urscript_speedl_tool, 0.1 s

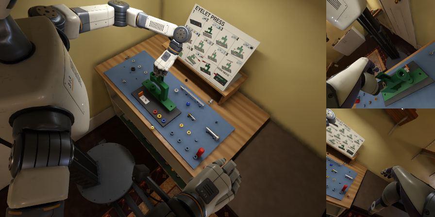R 137 478 86, 27 94 21, 75 -34 56, 96, tips 15 -12 123, 21 106 124, 4 106 125, -13 107 122, -28 104 102. L 21 698 626, -1 100 0, 75 0 66, 8, tips 16 -30 124, 16 -62 125, 7 -45 62, -10 -42 56, -22 -42 51. Base. Camera 961, 4 86 52, 100 -5 0

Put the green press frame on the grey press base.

speedl(in_tool([0.000, 0.000, 0.000, 0.00, 0.00, 0.00]), a=5) # right
rq_move(0) # right
set_thumb([0.000, 0.000, 0.000]) # right
set_index([0.000, 0.000, 0.000]) # right
set_middle([0.000, 0.000, 0.000]) # right
set_ring([0.000, 0.000, 0.000]) # right
set_little([0.000, 0.000, 0.000]) # right
speedl(in_tool([-0.004, 0.001, 0.014, 0.00, 0.00, 0.00]), a=5) # left
rq_move(255) # left
set_thumb([0.000, 0.000, 0.000]) # left
set_index([0.000, 0.000, 0.000]) # left
set_middle([0.000, 0.000, 0.000]) # left
set_ring([0.000, 0.000, 0.000]) # left
set_little([0.000, 0.000, 0.000]) # left
set_base([0.000, 0.000, 0.00])
